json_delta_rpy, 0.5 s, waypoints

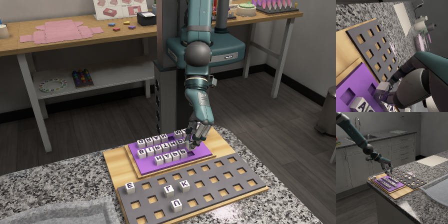R 572 -230 68, 4 -40 -92, 100 7 1, 5, tips 15 33 125, 16 64 126, 7 43 69. Base. Camera 1143 -484 561, -80 26 -54, 31 95 0

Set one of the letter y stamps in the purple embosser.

{"arm": {"position": {"x": -2.8, "y": -0.4, "z": -20.4}, "rotation": {"roll": -0.4, "pitch": -1.1, "yaw": -0.5}, "grip": 0.00, "thumb": {"thumb_x": 0.4, "thumb_y": 5.5, "thumb_z": -1.4}, "index": {"index_x": -0.1, "index_y": -4.9, "index_z": -1.1}, "middle": {"middle_x": -0.1, "middle_y": -0.1, "middle_z": 0.4}}}
